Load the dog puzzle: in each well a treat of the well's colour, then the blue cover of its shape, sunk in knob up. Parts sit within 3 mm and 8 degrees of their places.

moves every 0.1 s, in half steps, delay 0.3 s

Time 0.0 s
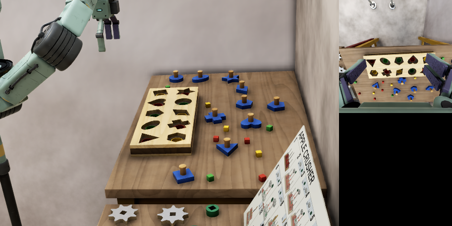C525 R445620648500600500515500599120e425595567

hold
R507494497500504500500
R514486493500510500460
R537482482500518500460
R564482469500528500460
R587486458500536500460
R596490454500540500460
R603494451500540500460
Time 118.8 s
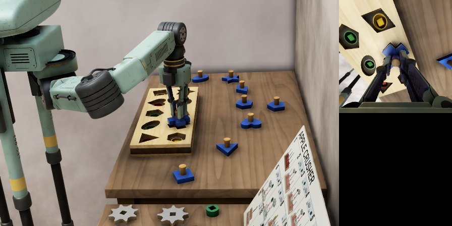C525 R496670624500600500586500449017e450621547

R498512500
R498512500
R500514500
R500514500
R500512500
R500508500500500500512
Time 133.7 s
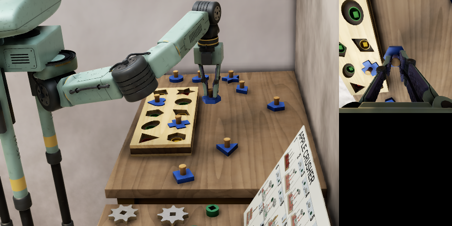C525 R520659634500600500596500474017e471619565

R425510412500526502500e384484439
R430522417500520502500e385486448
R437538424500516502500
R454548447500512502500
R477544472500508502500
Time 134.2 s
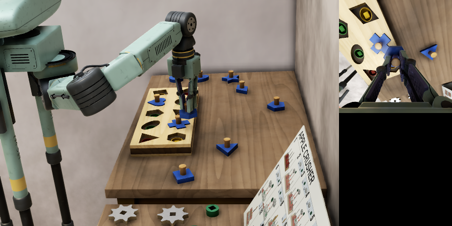C525 R501660611501600500586499448017e446618546

R492528492
R498514500500502500500
R500502500
hold
hold
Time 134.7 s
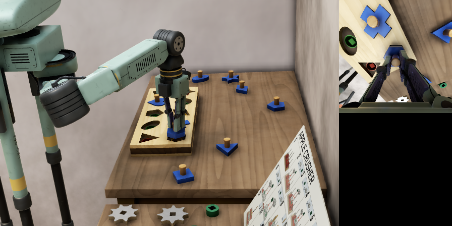C525 R493670602500600500582500442017e430622539

R500504498500502500500
R500508498
R500512500500502500500
R500512500500502500500
R500512500
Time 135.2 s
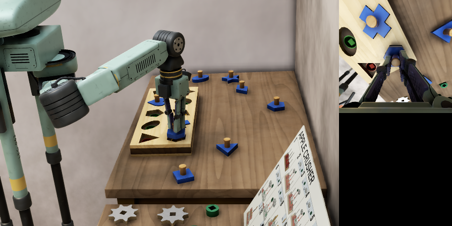C525 R493670602500600500581500441017e430622539

R500514500
R500512500
R500508500500500500512
R498504500
hold
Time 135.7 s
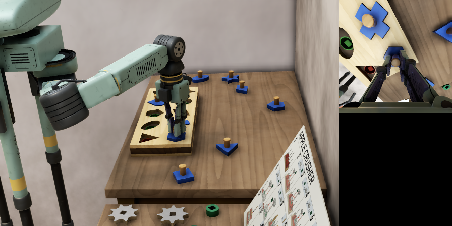C525 R493674602500600500580500440017e430623538

hold
hold
hold
R500488500
R502476500
R509462498
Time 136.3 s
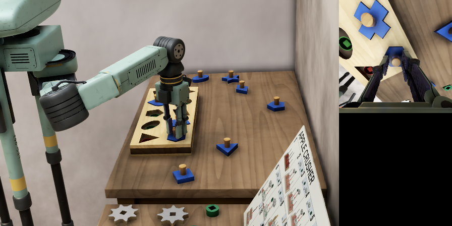C525 R493674602500600500580500440029e430624538

R519456496500500500506
R545460490500498500500
R571472483
R593486480500496500500
R601494478500496500500
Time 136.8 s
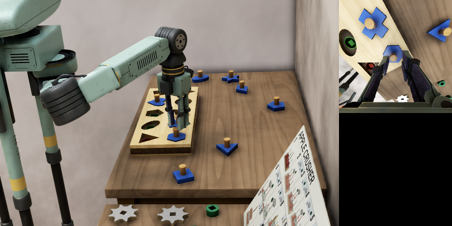C525 R496666601500600500580500440031e431621539

R601506478500494500500
R599518477498494498500
R582538481498494498500
R560550487
R532548493
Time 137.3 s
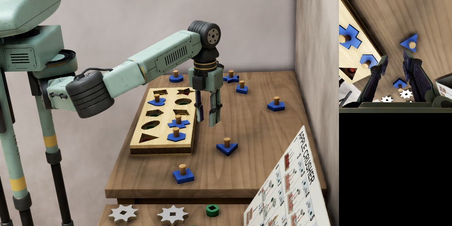C525 R519664596499600501582501443035e445620545

R515536497498498498500
R504518499
R500506500
hold
hold
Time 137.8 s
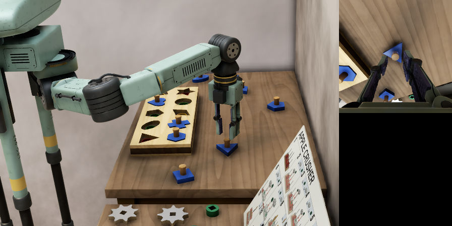C525 R530674594500600500584500446035e454625548

R498512500
R498522500
R498532500
R500532502500500500489
R500524502
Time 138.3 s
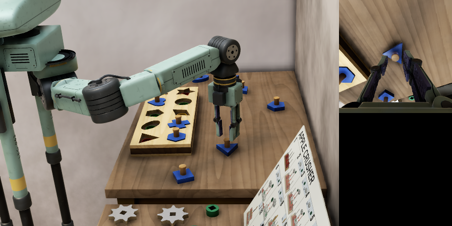C525 R530676593500600500584500446035e453626548

R500512500
R500504500
hold
R500500500500500500476
hold
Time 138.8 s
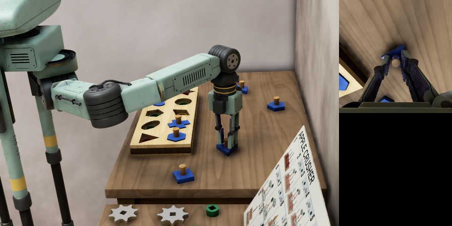C525 R530682594500600500584500446024e453628547

hold
hold
hold
hold
R500498500
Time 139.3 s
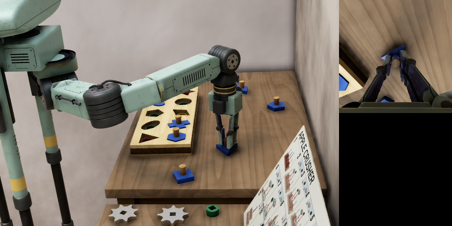C525 R530682594500600500584500446017e453629547

R500488500
R498472500
R491446502500502500500
R481424504500506500500
R459418507502510500500
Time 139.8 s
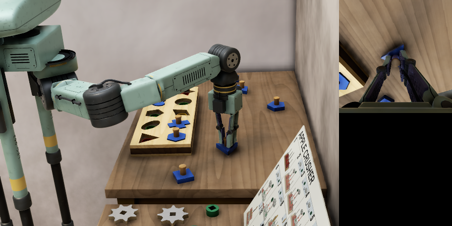C525 R530680594500600500584500446017e453628547

R434426512500514500500
R411446515500518500500
R398464518500524502500
R394484517502528502500
R391496521502534502500
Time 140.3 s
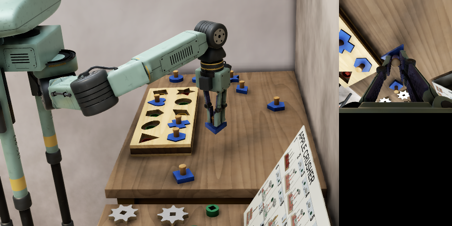C525 R520662595501600500579499439017e448619546

R389500520502536502500
R389502520502536502500
R391506519502532502500
R396514518502526502500
R419532515502520502500
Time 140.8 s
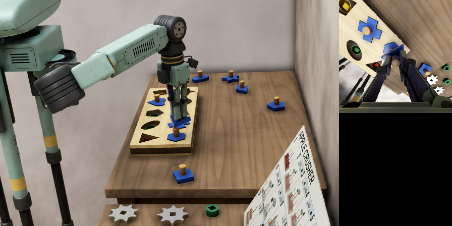C525 R493659600501600499560499420017e428613541

R440548511502518502500
R468548507502512502500
R487536503500506500500
R498520500500502500500
R500508500
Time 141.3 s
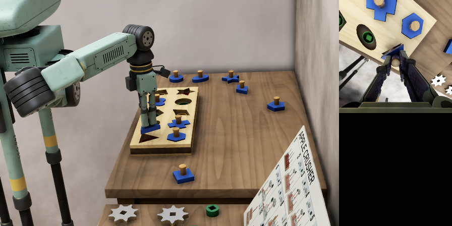C525 R472666604500600500543500410017e411613538

hold
hold
R500504500500502500500
R500510500
R500512500500502500500
R500512500
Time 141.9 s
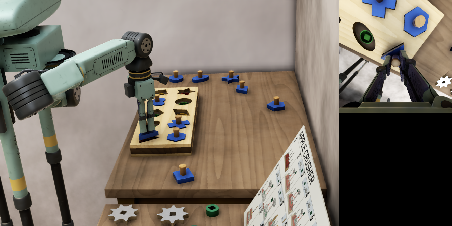C525 R471670604500600500541500409017e410615538

R500514500
R500514500
R500512500
R500508500500500500512
hold
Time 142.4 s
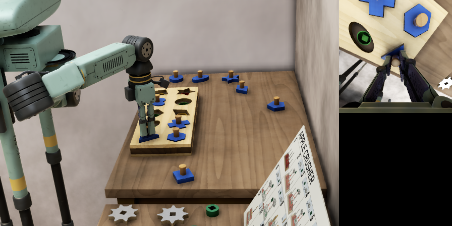C525 R471673604500600500540500408017e410616537

R500502500
hold
hold
hold
R500488500
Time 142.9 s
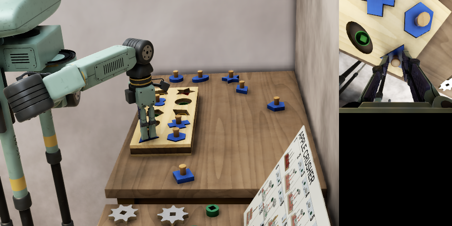C525 R471675604500600500540500408029e410616537

R500474498
R504458493
R510452482500502500506
R526458457
R540472433500504500500
R550488413500506500500
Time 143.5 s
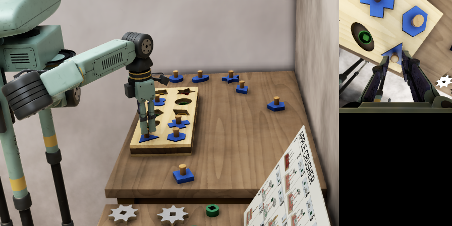C525 R472669603500600500540500408029e410615538

R553498407500508500500
R553502407498508500500
R554504405498510500500
R554510405498510500500
R553518407498510500500
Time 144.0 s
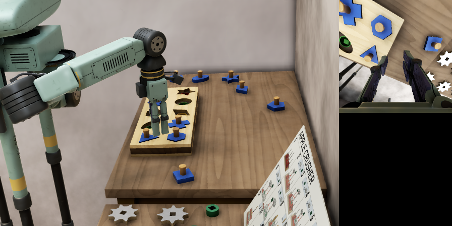C525 R483664584500600501535501407035e407617537

R546534422498508500500
R536546438498506500500
R523546462
R512536484498502498500
R503520497
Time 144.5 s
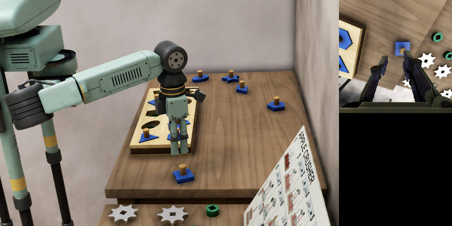C525 R495668562499600501528501404035e410621536

hold
hold
hold
R500510502
R500522502
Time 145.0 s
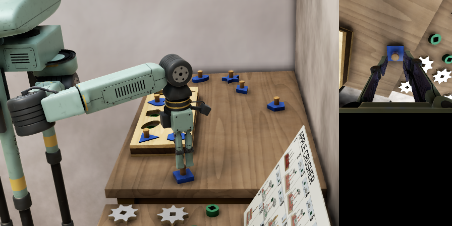C525 R497675559500600500527500404035e411625535

R500532500
R498532500500500500489
R498524500
R500512500
hold
hold
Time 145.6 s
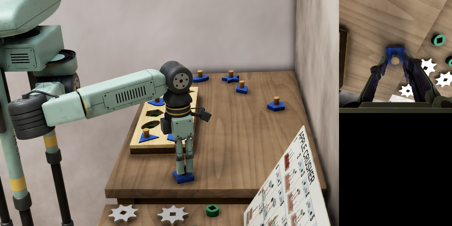C525 R497680559500600500527500404035e410627534

R500500500500500500476
hold
hold
hold
hold
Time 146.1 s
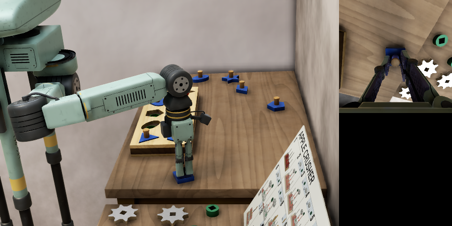C525 R497681559500600500527500404021e410628534

hold
R500498502
R500488502
R500470502
R498442508e505478505
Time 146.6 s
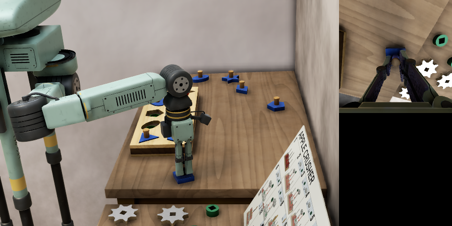C525 R497681559500600500527500404017e410628534

R498420520
R494418546
R492426572
R489450594500502500500
R487470606
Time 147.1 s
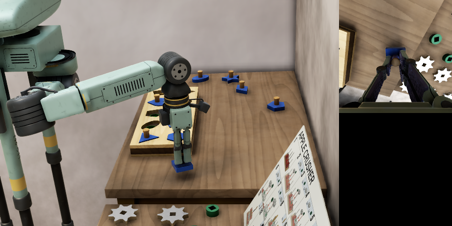C525 R497671561500600500527500404017e411624535

R485486611
R485496611502502502500
R487500614
R485502613502504500500e555478520
R485502613e570500518
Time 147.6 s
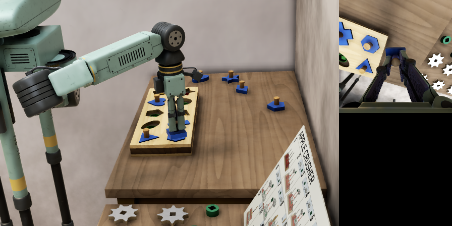C525 R494659584501600499526499403017e417613539

R485502611502504500500e577500521
R486500616502504500500e590502528
R487500612e592498539
R487500614502504500500e601508545
R487500612502504500500e598504555
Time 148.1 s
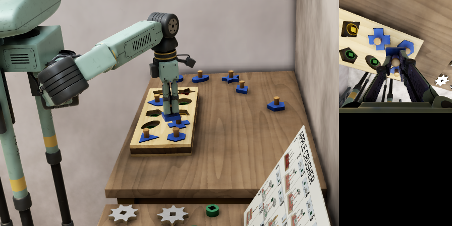C525 R490659613500600499523499403017e433609544

R487500614502504500500e592494566
R484500615e596500577
R485500611502504498500e588504581
R488500610e589514589
R487500612e579504597
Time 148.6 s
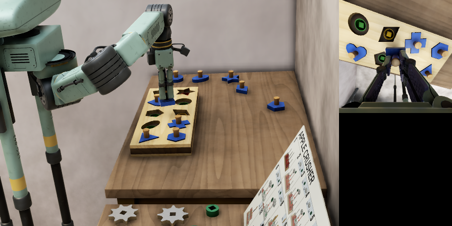C525 R486659642500600499520500402017e457608557

R485502613500502500500e575508605
R485508613e568512609
R486516608e552508606
R489530596502502500500e537504592
R490542580
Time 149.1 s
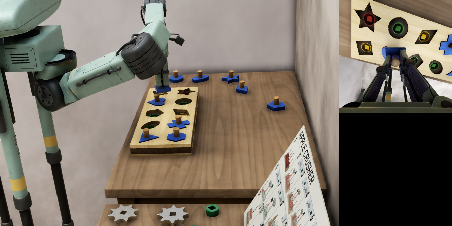C525 R483659671500600499517499402017e479609581

R495544548
R500534520
R500520502
hold
hold
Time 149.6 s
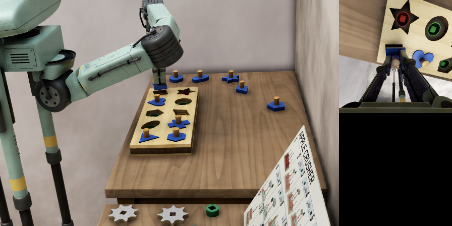C525 R480667693499600499516499401017e489612604

hold
R502504500500502500500
R502508500
R502510500500502500500
R500510500
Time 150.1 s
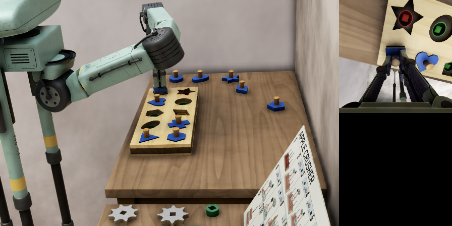C525 R480670693500600500516500401017e489613603

R500514500
R500514500
R500512500
R500508500500500500512
hold
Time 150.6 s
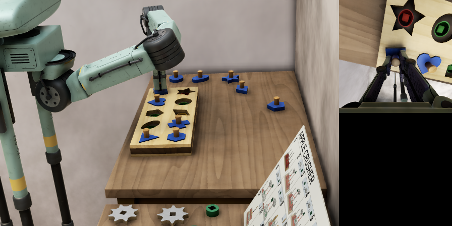C525 R480673693500600500515500401017e490613603

R500502500
hold
hold
hold
R500486500
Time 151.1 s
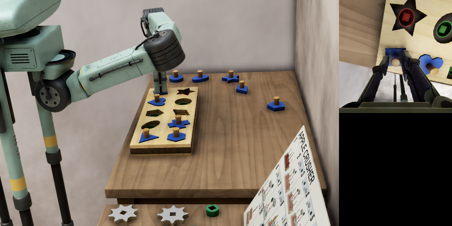C525 R480674693500600500515500401029e490614603

R500472502
R502456511
R507452524500500500506
R516458557
R522474585
R526490604500498500500e511504605
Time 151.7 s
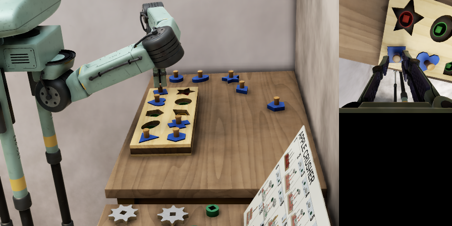C525 R480668695500600500515500401029e489612604

R529498609
R530500611500496498500
R529504611
R528510613
R529520609502498498500
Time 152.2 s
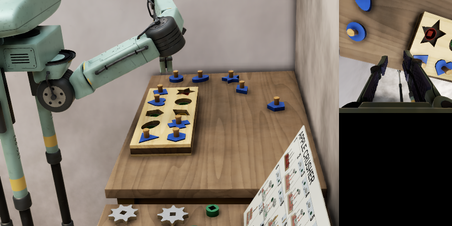C525 R486663717499600500516500401035e491610625

R526534596
R522548577502498498500
R514548548
R507538522
R501520504
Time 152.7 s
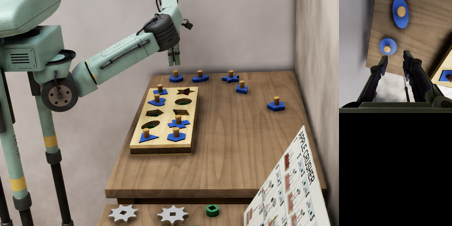C525 R493668744499600499518500402035e487615652

R500510500
hold
hold
R500510500
R500522500
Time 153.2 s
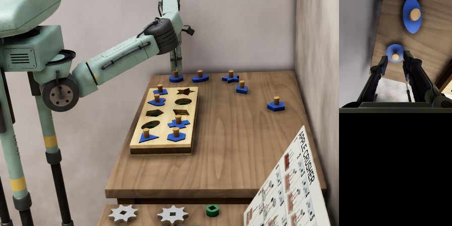C525 R494674748500600500518500402035e486620658

R502532500
R502532500500500500489
R500522500
R500512500
R500504500
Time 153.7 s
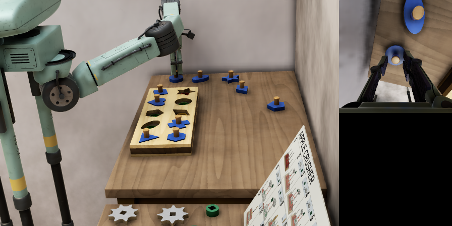C525 R494679748500600500518500402035e487621658

hold
R500502500500500500476
hold
R500500500
hold
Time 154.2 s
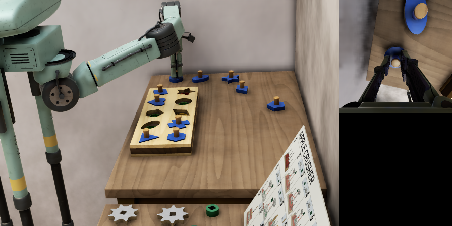C525 R494681748500600500518500402023e487623658

hold
hold
R500498500
R500488500
R500472498500498500500
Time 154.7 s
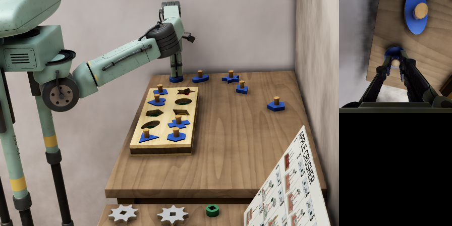C525 R494682748500600500518500402017e488623658

R501448488500496500500
R502432474500492500500
R504434446500484500500
R506446419498476500500
R508466399498470502500
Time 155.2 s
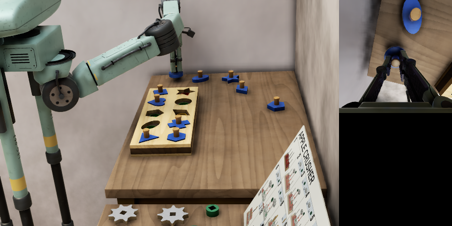C525 R495674747500600500520500402017e487620657

R507480393500464502500
R509492387500462502500e519504387
R509498387498460502500e514510392
R509502387498460502500e507514393
R508502391498462502500
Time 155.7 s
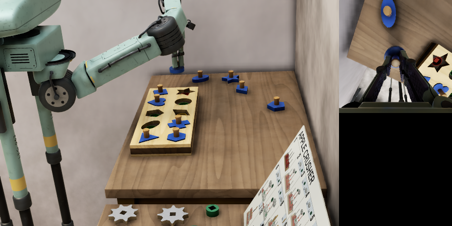C525 R496664725501600501543500410017e491613637

R508500389498462502500
R507500387500460502500
R507504387500462500500
R508508389498462500500
R509512397498466502500
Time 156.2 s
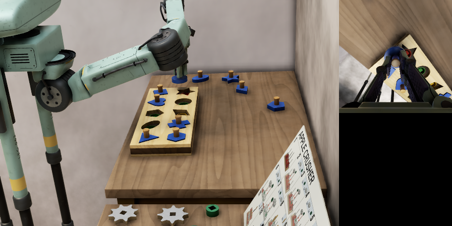C525 R498664696500600500571500430017e492616610

R507518413500472502500e470518422
R505524440500482502500e474504443
R501524469498488500500e482492469
R500514492
R500506498
